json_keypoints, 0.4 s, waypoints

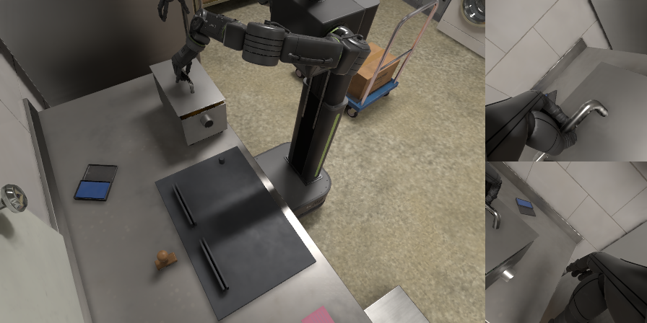R 402 -375 290, 0 0 -100, 100 0 0, 81, tips 13 -10 103, 18 89 104, 3 90 105, -11 90 102, -24 88 86. L 484 -127 219, 0 0 -100, -100 10 0, 0, tips 13 -33 103, 16 -44 104, 2 -41 105, -11 -45 102, -24 -74 92. Base. Camera 727 730 934, -28 -49 -82, -87 49 0
{"right": {"points": [402.5, -375.3, 410.1, 351.9, -375.1, 290.3, 452.5, -375.1, 290.0], "thumb": [12.5, -10.4, 103.3], "index": [17.8, 89.0, 104.3], "middle": [3.3, 89.6, 105.3], "ring": [-10.5, 89.9, 102.2], "little": [-23.6, 87.9, 85.8]}, "left": {"points": [484.5, -126.4, 339.1, 474.5, -126.0, 219.1, 494.4, -127.9, 219.1], "thumb": [12.6, -33.1, 103.4], "index": [16.2, -44.3, 104.3], "middle": [2.5, -40.7, 105.1], "ring": [-10.6, -45.0, 102.2], "little": [-23.6, -74.3, 92.0]}, "base": [0.0, 0.0, 0.000]}

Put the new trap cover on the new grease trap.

{"right": {"points": [402.1, -375.0, 410.3, 351.6, -374.9, 290.4, 452.2, -374.9, 290.2]}, "left": {"points": [481.5, -126.4, 327.9, 471.6, -125.8, 207.9, 491.5, -127.7, 207.9], "thumb": [13.4, -49.2, 97.1], "index": [16.7, -33.1, 99.7], "middle": [3.6, -35.4, 102.1], "ring": [-9.8, -43.2, 100.7], "little": [-23.3, -74.7, 92.1]}, "base": [0.1, -0.2, 0.000]}
